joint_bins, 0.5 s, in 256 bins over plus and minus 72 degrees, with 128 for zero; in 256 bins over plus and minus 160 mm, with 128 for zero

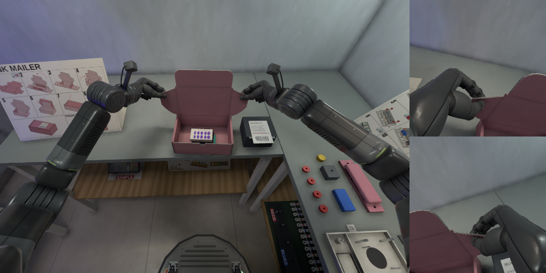R joints 53 45 -55 102 34 -48 100, 601 -145 968, 34 69 -64, 90 -44 0, 0, tips 14 39 124, 23 50 124, 5 52 126, -10 42 56, -22 41 51. L joints 40 32 -28 97 40 -56 70, 613 155 967, 28 -71 -64, -93 -37 0, 0, tips 15 -39 123, 22 -50 125, 7 -53 125, -10 -41 57, -22 -41 52. Torso joints 299. Base. Head 0 50. Camera 86 0 1383, 62 0 -79, 0 -100 0

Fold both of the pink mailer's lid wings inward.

122 110 129 141 85 76 169 2 128 128 128 128 128 128 128 127 128 128 128 128 128 128 128 119 111 127 147 68 96 173 0 128 128 128 128 128 128 128 128 128 128 127 128 128 128 128 128 128 128 128 128 128
